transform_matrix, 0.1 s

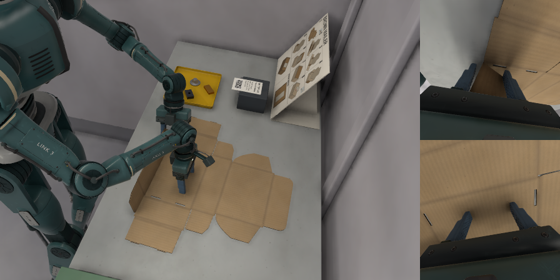R 492 -34 16, 9 -2 -100, -18 -98 0, 80. L 425 118 27, 5 -35 -94, 98 -15 11, 56. Base. Camera 552 -803 1016, 0 69 -72, 99 9 8
right matrix: 0.979 -0.182 0.090 0.492 -0.181 -0.983 -0.018 -0.034 0.092 0.001 -0.996 0.016; gripper: 0.080
left matrix: 0.176 0.983 0.053 0.425 0.926 -0.147 -0.348 0.118 -0.334 0.110 -0.936 0.027; gripper: 0.056
base: 0.000 0.000 0.000

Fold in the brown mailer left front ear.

right matrix: 0.981 -0.179 0.082 0.489 -0.178 -0.984 -0.015 -0.035 0.083 0.001 -0.997 0.006
left matrix: 0.179 0.983 0.048 0.417 0.919 -0.150 -0.364 0.094 -0.350 0.109 -0.930 0.027; gripper: 0.042
